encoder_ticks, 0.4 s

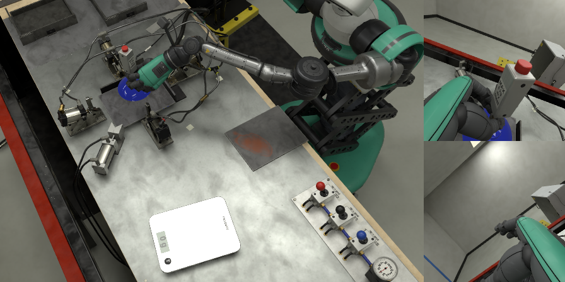R joints 96 37 -19 126 46 -86 112, 505 -108 438, 55 83 -12, 83 -52 20, 96, tips 15 -12 123, 21 106 124, 4 106 125, -13 107 122, -28 104 102. L joints 116 -7 -84 44 51 -50 114, 777 -170 155, 40 -69 -60, -86 -50 1, 9, tips 16 -32 124, 20 -53 125, 4 -59 125, -12 -52 122, -28 -54 110. Torso joints 117. Camera 1019 755 1200, -26 -48 -84, -86 52 -3
3146,2473,1833,3477,2572,1075,3323,96,15,-12,123,21,106,124,4,106,125,-13,107,122,-28,104,102,3362,1969,1089,2550,2631,1474,3340,9,16,-32,124,20,-53,125,4,-59,125,-12,-52,122,-28,-54,110,117

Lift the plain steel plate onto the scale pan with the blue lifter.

3146,2473,1834,3478,2572,1075,3323,96,15,-12,123,21,106,124,4,106,125,-13,107,122,-28,104,102,3310,1927,1079,2485,2593,1529,3351,0,15,-54,116,20,-45,121,4,-54,123,-12,-49,120,-28,-54,110,118
